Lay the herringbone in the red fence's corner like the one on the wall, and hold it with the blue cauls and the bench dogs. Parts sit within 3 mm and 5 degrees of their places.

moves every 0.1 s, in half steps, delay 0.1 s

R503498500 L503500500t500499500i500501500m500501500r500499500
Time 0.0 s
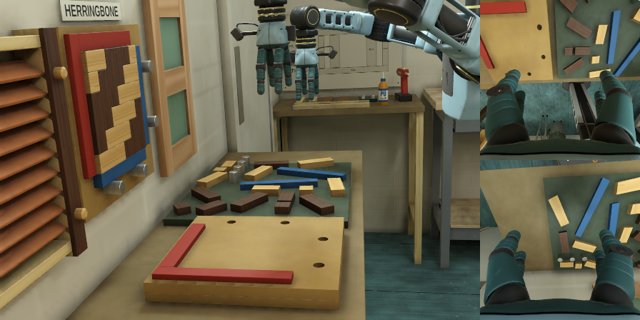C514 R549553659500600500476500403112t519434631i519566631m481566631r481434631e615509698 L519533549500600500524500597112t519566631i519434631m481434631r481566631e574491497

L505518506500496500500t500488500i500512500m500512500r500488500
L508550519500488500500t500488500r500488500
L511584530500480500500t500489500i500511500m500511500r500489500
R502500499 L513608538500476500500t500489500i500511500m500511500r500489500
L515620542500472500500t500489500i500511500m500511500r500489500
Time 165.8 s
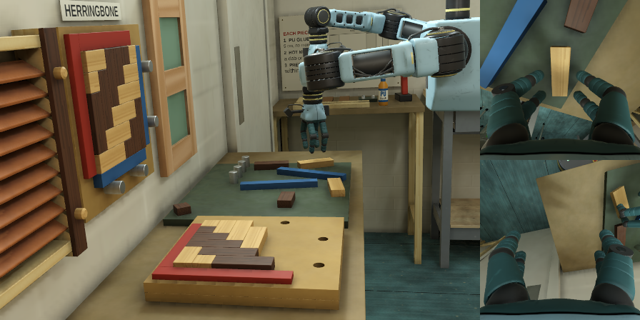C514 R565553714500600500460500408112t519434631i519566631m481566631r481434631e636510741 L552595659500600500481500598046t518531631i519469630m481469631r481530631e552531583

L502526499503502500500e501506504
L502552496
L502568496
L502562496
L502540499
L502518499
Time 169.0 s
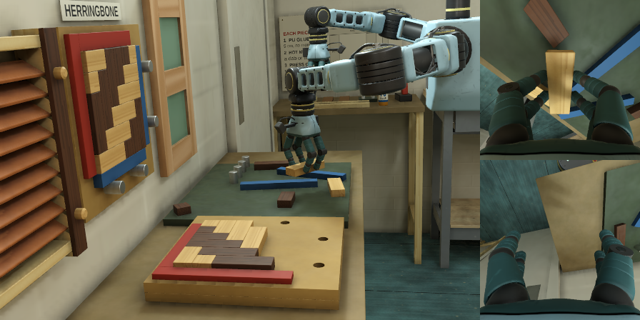C514 R565553714500600500460500408112t519434631i519566631m481566631r481434631e636510741 L537591590500600501437499578031t518524630i519476631m481477631r481524631e573527522

L473500360498474501500
L473498360498474501500
L473498360498472501500
L473498360497472500500e552498476
Re496504498 L471498362497472500500e543504481
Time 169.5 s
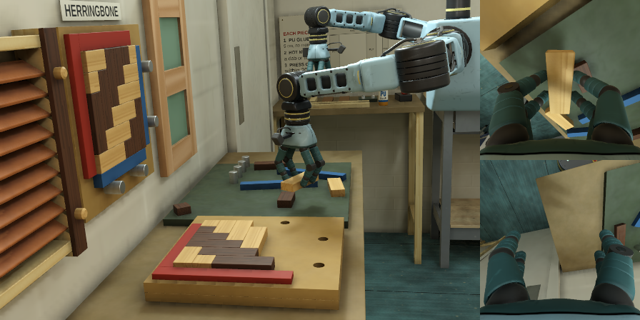C514 R565553714500600500460500408112t519434631i519566631m481566631r481434631e636510741 L531591560500600501423499564031t518524630i519476631m481477631r481524631e589525511

L471498362498474501500
L472498363498474501500
L474500362498474501500
L472498363498472501500
L472498363498472501500
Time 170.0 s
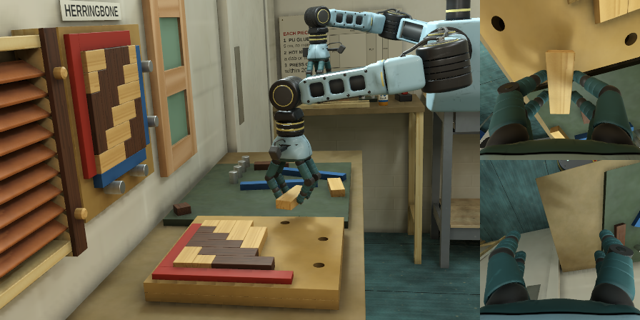C514 R565553714500600500460500408112t519434631i519566631m481566631r481434631e636510741 L525592531500600501412500547031t518524630i519476631m481477631r481524631e597525508

L472498363497472500500
L472498363497474500500
L472498366497474500500
L475498379498476501500
L478498399497480503500
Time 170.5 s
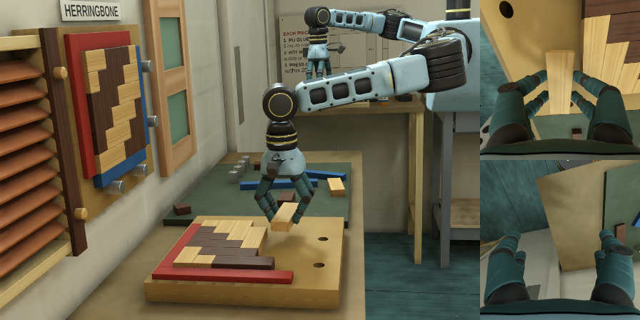C514 R565553714500600500460500408112t519434631i519566631m481566631r481434631e636510741 L518592501501600501404500529031t518524630i519476631m481477631r481524631e593525509

L487496436
hold
hold
hold
hold
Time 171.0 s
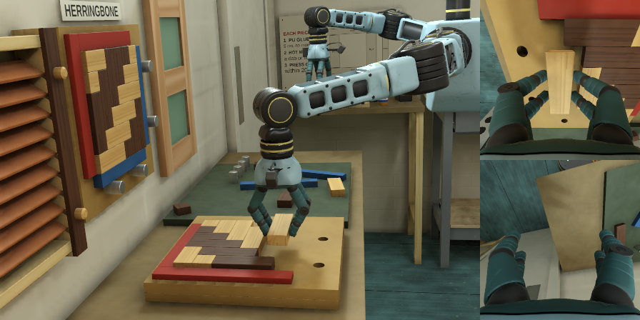C514 R565553714500600500460500408112t519434631i519566631m481566631r481434631e636510741 L515591487500600500402500520031t518524630i519476631m481477631r481524631e588526512

hold
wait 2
L503498503500498500500
L504498505
hold
hold
